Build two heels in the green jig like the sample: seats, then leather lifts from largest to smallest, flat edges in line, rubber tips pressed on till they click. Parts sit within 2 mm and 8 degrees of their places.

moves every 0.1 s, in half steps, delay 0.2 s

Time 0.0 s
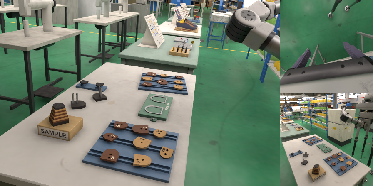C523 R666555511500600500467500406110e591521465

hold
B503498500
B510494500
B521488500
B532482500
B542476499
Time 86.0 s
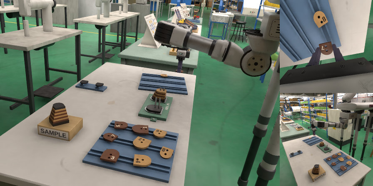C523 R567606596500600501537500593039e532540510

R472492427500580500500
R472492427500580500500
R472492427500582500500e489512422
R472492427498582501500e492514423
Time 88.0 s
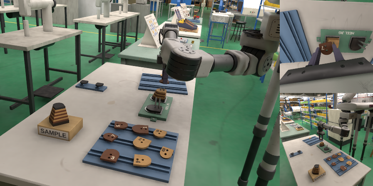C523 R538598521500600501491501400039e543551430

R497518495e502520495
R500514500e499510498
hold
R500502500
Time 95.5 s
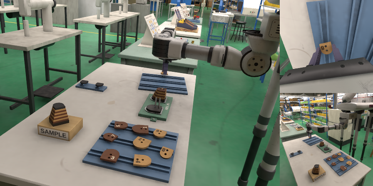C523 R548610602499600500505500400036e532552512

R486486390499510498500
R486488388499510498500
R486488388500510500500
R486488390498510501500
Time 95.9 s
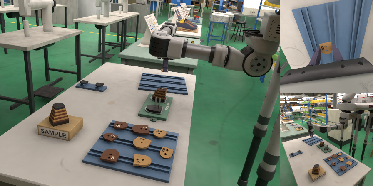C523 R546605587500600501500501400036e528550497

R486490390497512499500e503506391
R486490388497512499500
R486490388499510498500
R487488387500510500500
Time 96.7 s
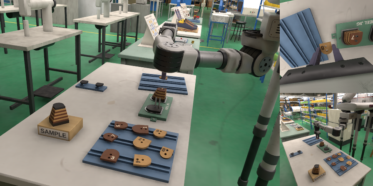C523 R540599539499600501484501401036e534550445

R489502422500508500500
R494514449
R496520475
R498518492
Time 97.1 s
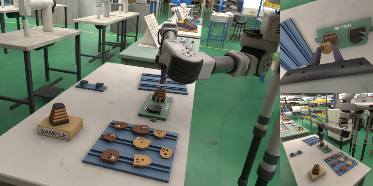C523 R537599520500600501477501403036e544552429

R500512500
R501508502
hold
hold
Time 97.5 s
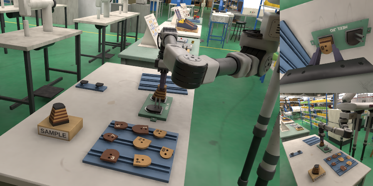C523 R537602518500600500477500403036e544554428

R500500500
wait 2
R500502500
R500504500
R500506500
R500510500
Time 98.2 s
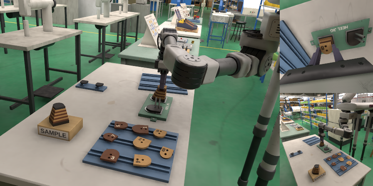C523 R537603518500600500477500403036e544554428

R500512500
R500510500
hold
hold
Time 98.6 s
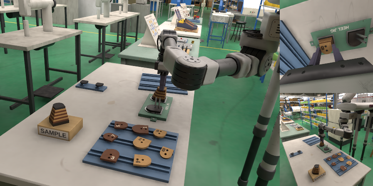C523 R537605518500600500477500403036e544555428

R500502500500500500510
hold
hold
hold
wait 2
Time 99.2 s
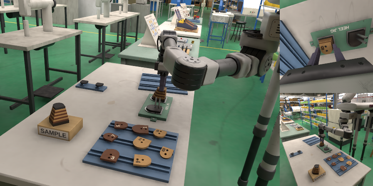C523 R537605518500600500477500403046e544555428

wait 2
R500486500
R497474495
R490470471500498500500e516496478
R484474443500494500521
R476486413500490500500
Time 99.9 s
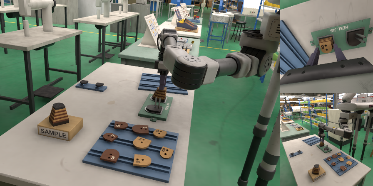C523 R537602517499600500477500403046e546554426

R470496398500490500500e580484419
R467504391499490498500e589472419
R468504388499490498500e587478433
R466504389500490500500e584498441
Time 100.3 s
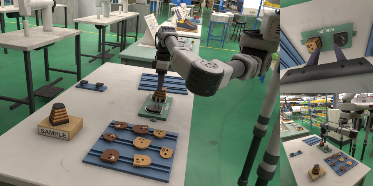C523 R532599502500600500483500401046e556553415

R469506390500492500500e578514451
R467508391498492501500
R467512391498490501500
R467518391498490501500
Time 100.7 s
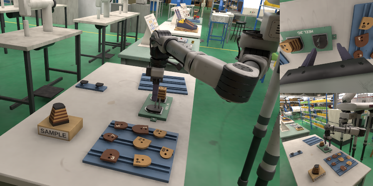C523 R525600477500600501490501401067e577553401

R469522395500490500500
R470528403500490500500
R475534416500492500500
R483534446
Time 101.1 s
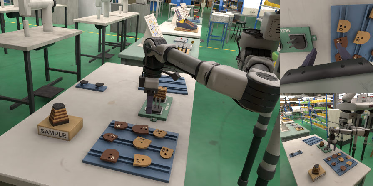C523 R519604457500600500496500400067e586555397

R493530472498498501500
R498516492
R499506498
hold
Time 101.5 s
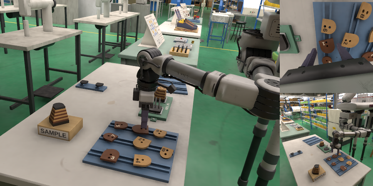C523 R515610445501600501500501400067e591558395

hold
R501506502
R501514502
R500524500
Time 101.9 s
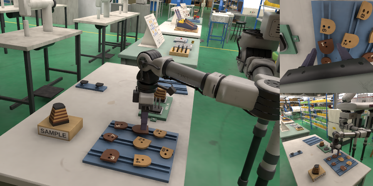C523 R515611444500600500500500400067e591558395

R500528500
R500526500
R500518500
R499510498
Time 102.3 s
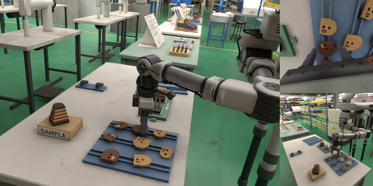C523 R515616445500600500500500400067e591560395

R500504500
hold
R500500500500500500478
hold
hold
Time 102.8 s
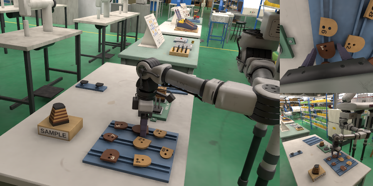C523 R515618445500600500500500400067e591561395

hold
hold
hold
hold
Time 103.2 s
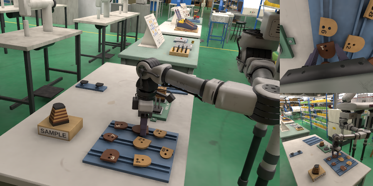C523 R515618445500600500500500400054e592561395

hold
R500488500
R501474502
R502454508500504500500e494486501
R506440520500508500500e490480503
R515444546500510500500e480474506
R525454575500512500500
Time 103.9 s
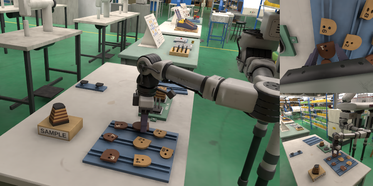C523 R515611446500600500498500400054e591558395

R532470594500514500500
R531470596500514500500
R534478597502514499500
R532482598502514499500
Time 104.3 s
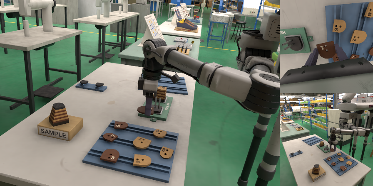C523 R520602461500600500490500401054e583553398

R531486596502512499500
R529490588499512498500
R523502567500510500500
R514516545
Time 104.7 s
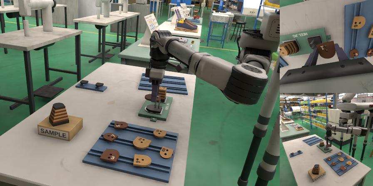C523 R526599478500600500481500402054e575551402

R506520521502502499500
R502518508
R501512502
R500508500
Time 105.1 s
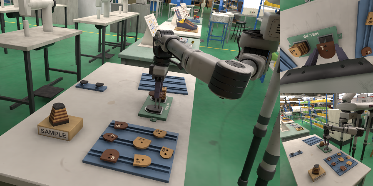C523 R530601489500600500477500403054e567550406

hold
hold
hold
hold
